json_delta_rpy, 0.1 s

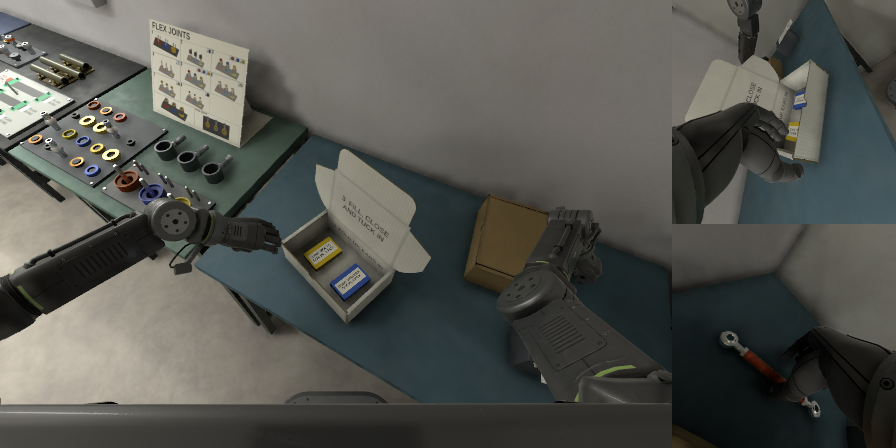R 436 -582 13, 0 -1 -100, -41 -91 1, 25, tips 13 16 106, 12 70 108, 6 38 52, -9 36 47, -18 35 43. L 441 163 133, 27 -11 -96, 4 99 -10, 44, tips 13 -11 104, 18 -67 105, 3 -67 105, -10 -68 102, -23 -69 92. Base. Head 0 56. Camera 124 0 703, 56 0 -83, 0 -100 0

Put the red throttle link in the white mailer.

{"right": {"position": {"x": 0.9, "y": 3.2, "z": 0.0}}}
